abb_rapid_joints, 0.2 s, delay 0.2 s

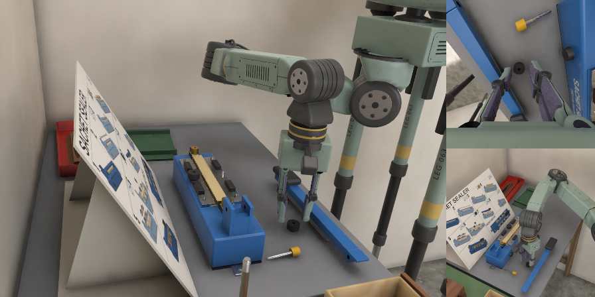R joints 45 95 -75 134 -76 97 34, 534 130 806, 0 0 -100, 84 -55 0, 32. Torso joints 539. Base. Camera 986 619 1201, -47 -79 -40, -87 48 7
MoveAbsJ [44.6,95.5,-75.2,133.8,-75.6,96.8,34.0], vmax, fine, tool0;
g_MoveTo 32.4;
Set_torso [539.3];
Set_base [0.0,0.0,0.0];

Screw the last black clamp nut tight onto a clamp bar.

MoveAbsJ [44.2,95.5,-75.0,134.0,-75.4,97.0,32.6], vmax, fine, tool0;
